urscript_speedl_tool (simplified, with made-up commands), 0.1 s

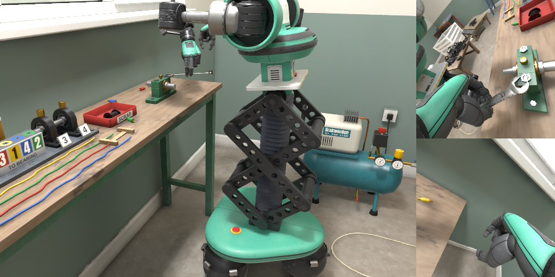R -5 262 1773, -5 100 3, -85 -6 52, 17, tips 15 24 125, 15 69 125, 6 44 75, -10 40 66, -21 39 60. L -84 331 1478, 3 100 2, -23 -2 97, 13, tips 14 -32 124, 23 -60 125, 7 -61 125, -10 -43 56, -22 -42 51. Base. Camera 1227, 0 40 92, 100 -1 0

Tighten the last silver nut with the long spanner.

right: speedl(in_tool([0.000, 0.000, 0.000, 0.00, 0.00, 0.00]), a=5)
right: rq_move(211)
right: set_thumb([0.000, 0.000, 0.000])
right: set_index([0.000, 0.000, 0.000])
right: set_middle([0.000, 0.000, 0.000])
right: set_ring([0.000, 0.000, 0.000])
right: set_little([0.000, 0.000, 0.000])
left: speedl(in_tool([0.010, -0.027, -0.001, 0.02, 0.04, 0.26]), a=5)
left: rq_move(255)
left: set_thumb([0.000, 0.000, 0.000])
left: set_index([0.000, 0.000, 0.000])
left: set_middle([0.000, 0.000, 0.000])
left: set_ring([0.000, 0.000, 0.000])
left: set_little([0.000, 0.000, 0.000])
set_base([0.000, 0.000, 0.00])
